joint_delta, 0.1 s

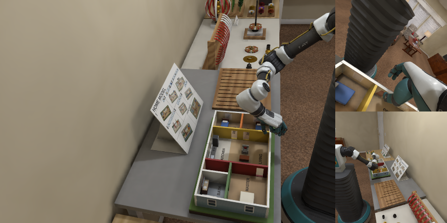R joints 3 47 103 90 -103 -86, 317 -331 128, -4 7 -100, -27 96 7, 44, tips 15 17 124, 24 76 125, 6 76 125, -10 40 65, -21 39 59. Torso joints 449. Base. Camera 1334 -143 1078, -63 -46 -62, -51 85 -12

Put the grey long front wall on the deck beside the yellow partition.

R483521593535521583501t500500500i500500500m500500500r500500500l500500500 B500500500
